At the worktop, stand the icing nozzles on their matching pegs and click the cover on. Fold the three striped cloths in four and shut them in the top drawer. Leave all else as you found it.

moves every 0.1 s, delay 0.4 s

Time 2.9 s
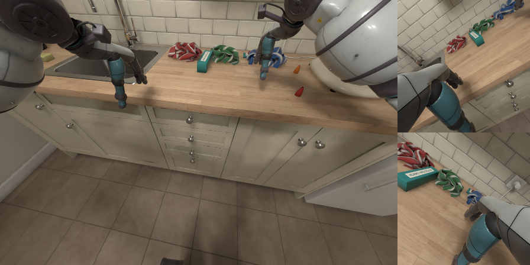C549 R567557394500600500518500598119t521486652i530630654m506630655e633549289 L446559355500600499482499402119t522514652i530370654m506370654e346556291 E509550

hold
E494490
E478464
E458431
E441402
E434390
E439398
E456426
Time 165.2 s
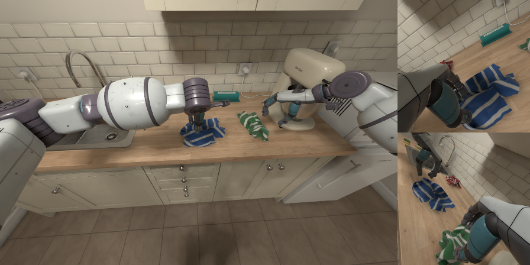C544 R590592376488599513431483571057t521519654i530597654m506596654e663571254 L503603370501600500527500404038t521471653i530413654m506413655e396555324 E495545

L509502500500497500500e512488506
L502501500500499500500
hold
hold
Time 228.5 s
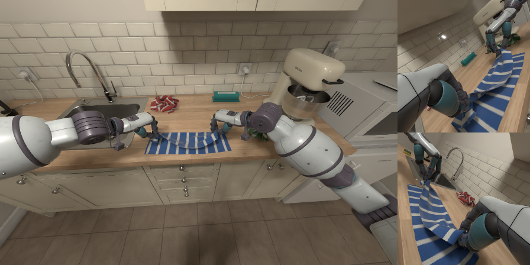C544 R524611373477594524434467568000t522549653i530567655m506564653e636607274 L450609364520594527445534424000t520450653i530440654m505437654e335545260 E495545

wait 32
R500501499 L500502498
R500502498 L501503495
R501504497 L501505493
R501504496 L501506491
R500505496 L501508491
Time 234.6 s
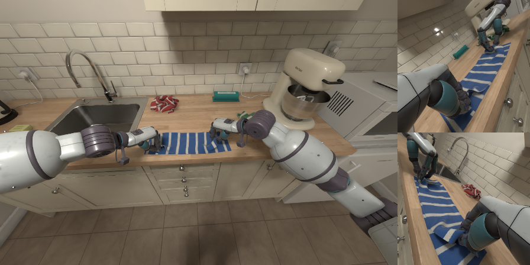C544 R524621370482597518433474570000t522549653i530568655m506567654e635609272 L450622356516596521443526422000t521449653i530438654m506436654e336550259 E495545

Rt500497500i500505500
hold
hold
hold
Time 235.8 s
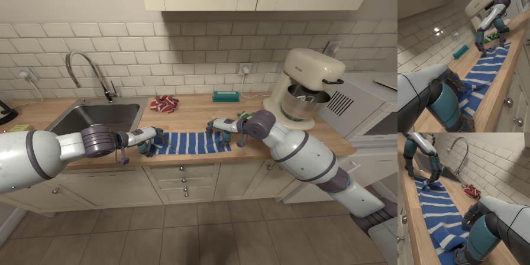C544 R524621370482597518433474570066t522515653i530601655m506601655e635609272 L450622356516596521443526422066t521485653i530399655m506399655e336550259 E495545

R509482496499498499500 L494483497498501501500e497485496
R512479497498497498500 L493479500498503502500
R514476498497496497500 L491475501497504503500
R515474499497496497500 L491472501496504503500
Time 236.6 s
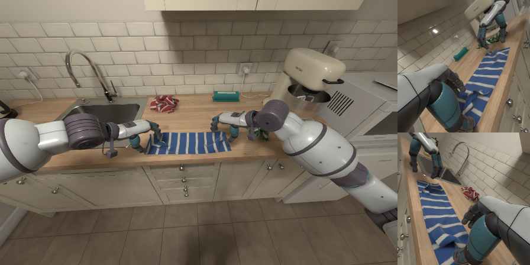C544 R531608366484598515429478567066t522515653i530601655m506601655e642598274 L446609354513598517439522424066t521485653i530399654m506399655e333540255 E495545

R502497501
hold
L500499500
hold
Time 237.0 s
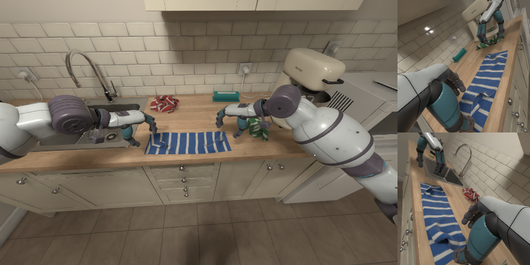C544 R536600366487598512426482564066t522515653i530601655m506601655e644593276 L443600354511598513435517426066t521485653i530399654m506399655e333537254 E495545

hold
R496502500499502499500t500505500i500496500m500496500 L505502504499496500500t500495500i500504500m500504500
R491504500498505498500t500507500i500495500m500495500 L510505508497492501500t500493500i500505500m500505500
R486506501497507497500i500495500m500495500 L515508511496488502500i500505500m500505500
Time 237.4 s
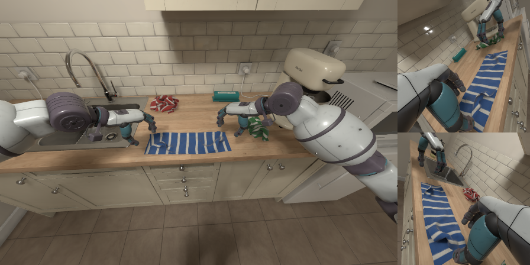C544 R536600366487598511426483564066t522515653i530601655m506601655e644593276 L442600354511599513435517426066t521485653i530399654m506399655e333537254 E495545

R484508501496509497500t500501500i500499500m500499500 L518510513495485502500t500497500i500502500m500501500e513500534
R484510501496510496500t500505500i500496500m500498500 L519512513495484502500t501487498i500508499m500505499e516500537
R485511500496510496500t500501500i500498500m500498500 L517512512495484503500t500499500i500502500m500502500
R487511500496509496500t500503500i500497500 L514512510496483503500t500491499i500507499m500505499
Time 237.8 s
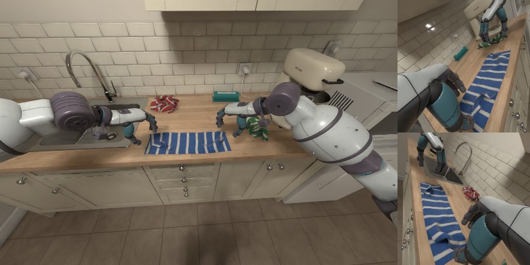C544 R534601366489599510428485568057t522519653i530597655m506598655e641595280 L445601356509599511441514420057t521481653i530403655m506403655e335538261 E495545

R489512500496509496500t500499500i499500500 L512513508496483502500t499506501i500497501m500499500
R491513500497508496500i500501500 L509513505496485502500
R494514500498507497500i500501500 L507515503497488502500
R496515500 L505516501498493502500i500499500
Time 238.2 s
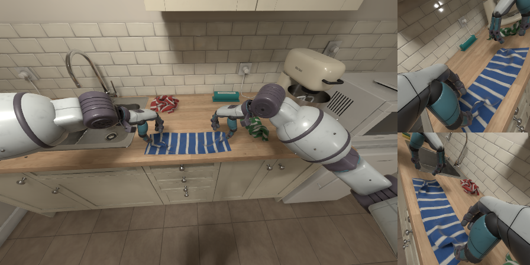C544 R528605366494600505437492577052t522523653i530594655m506596655e635598285 L451606361505600505458507410045t522473652i530408654m506407654e341539272 E495545

R497516500 L503516500e505505508
R498517499500500500500 L502517500e502504504
R498518499 L502518500
R498517500 L502518500
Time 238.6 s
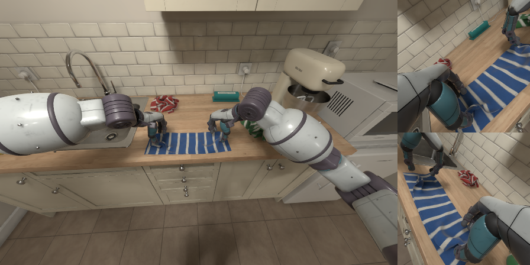C544 R525611366499600500447499585052t522522653i530594655m506595655e629602289 L455611363501600500479500402051t521478653i530406655m506406654e347542283 E495545

R499517500 L501517500
R500514500 L500513500
R500510499 L500510500
hold
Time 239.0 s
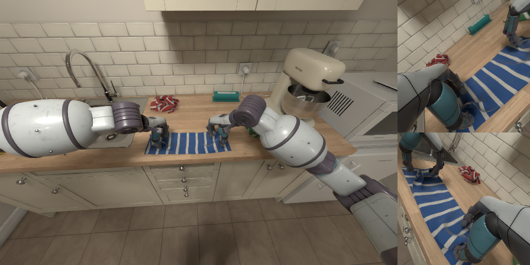C544 R524618366500600500447500585052t522522653i530595655m506595655e628605286 L457619363500600499481499402052t521478653i530406655m506406654e349545286 E495545

R500501500
hold
hold
Rt500501500i500498500m500498500 Lt500497500i500502500m500501500
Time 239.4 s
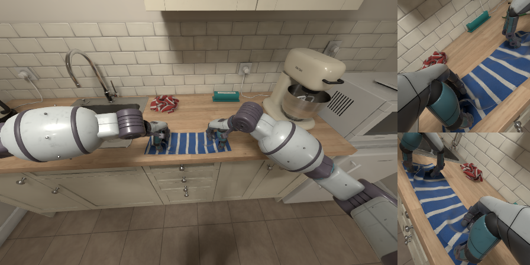C544 R523624366500600500447500585052t522522653i530595655m506595655e629607284 L457624363500600499480499402052t521478653i530406655m506406654e349547286 E495545

Rt500505500i500495500m500495500 Lt500494500i500506500m500505500
Ri500495500m500495500
Ri500495500m500495500 Lt500495500i500506500m500505500
Rt500504500i500495500m500495500 Lt500495500i500506500m500505500
Ri500495500m500495500 Li500506500
Rt499504500i500495500m500495500 Lt500495500i500506500m500505500
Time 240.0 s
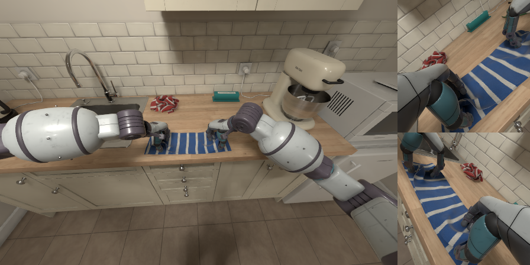C544 R524624366500600500447500585049t522523653i530593655m506593655e629607284 L457624363500600499480499402048t521476653i530408655m506407654e349547286 E495545

Rt499504500i500495500m500495500 Lt500495500i500506500m500505500
Rt500504500i500495500m500495500 Lt500495500i500506500
Rt500504500i500495500m500495500 Lt500495500i500506500m500505500
Rt500504500i500495500m500495500 Lt500495500i500506500m500505501
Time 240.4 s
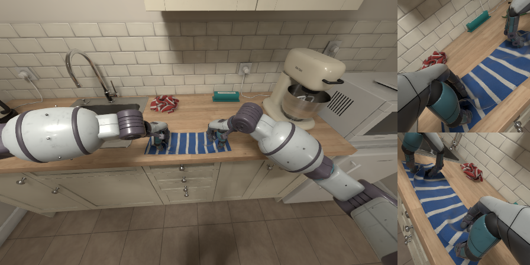C544 R524624366500600500447500585036t522528653i530585655m506585655e629607284 L457624363500600499480499402034t521469654i530417655m506414654e349547286 E495545

Rt500504500i500494500m500495500 Lt500495500i500506500m500505501
Rt500505500i500494500m500495500 Lt500495500i500506500m500505500
Rt500505500i500494500m500494500 Lt500495500i500506500m500506500
Rt500505500i500494500m500494500 Lt500494500i500507500m500506500
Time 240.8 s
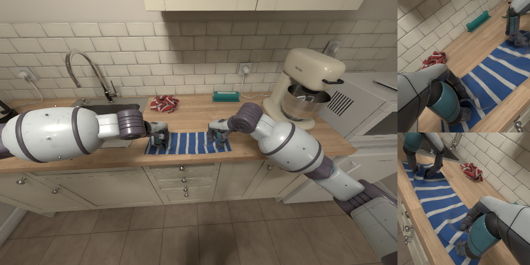C544 R524624366500600500447500585027t521532653i530580655m506580655e629607284 L457624363500600499480499402023t521464654i530423655m506419654e349547286 E495545

Rt500505500i500494500m500494500 Lt500494500i500507500m500506500
Rt500505500i500494500m500494500 Lt500494499i500507499m500506499
Rt500505500i500494500m500494500 Lt500494499m500506499
Rt500505500i500493500m500494500 Lt500494500i500505499m500506500
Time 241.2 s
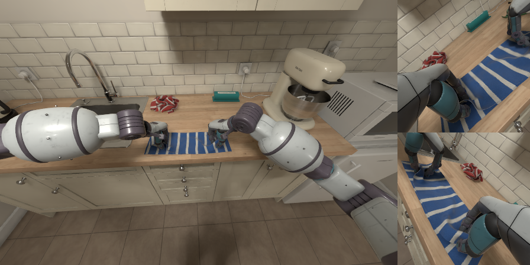C544 R524624366500600500447500585014t522538653i530573655m506573655e629607284 L457624363500600499480499402009t522458654i530431655m506426655e349547286 E495545

Rt500506500i500493499m500494500 Lt500498500i500503499m500506500
Rt500507499m500495499 Lt500499499m500506499
Rt500506498i500494498m500497498 Lt500490497i500507498m501504498
Rt501512496i500491497m500496497 Lt501484496i500508497m501504498
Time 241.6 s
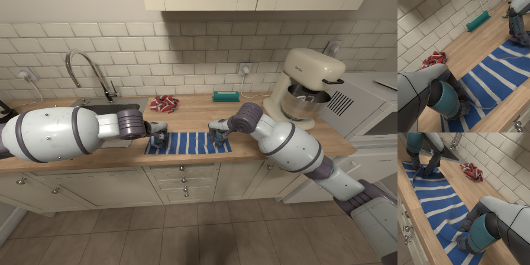C544 R524624366500600500447500585003t522543654i530567656m506566655e629607284 L457624363500600499480499402000t522454654i530435656m506433655e349547286 E495545

Rt501516495i499489496m500494497 Lt501480494i499510496m501504497
Rt501517495i499489496 Lt501482495
hold
hold
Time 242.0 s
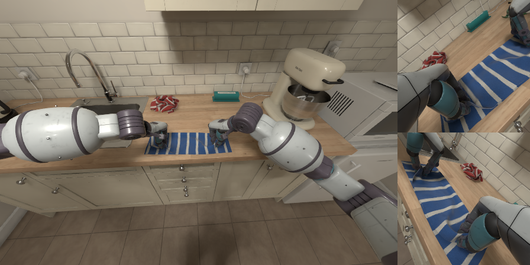C544 R524623366500600500447500585001t521542654i530564655m506563655e629607284 L457624363500600499480499402000t521456654i530437655m506436655e349547286 E495545

R500498501499499499500i499489496 L499498500500502500500
R500495502498497499500 L499494500499504500500
R499491502498496498500 L498491500497506501500
R499489502497495498500 L498489501496507501500
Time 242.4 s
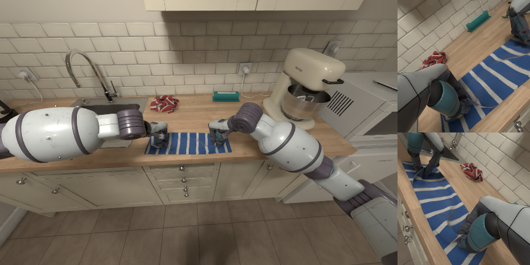C544 R524623366500600500447500585000t522543654i530563655m505561654e629607284 L457624363500600499480499402000t521453654i530435656m506435655e349547286 E495545

R499489502496494498500 L498489501496508501500e499486500
R500489502496494498500 L498488501496508501500
R500489501496494496500 L498488500496509502500
R499488501495493495500 L498488500494510502500
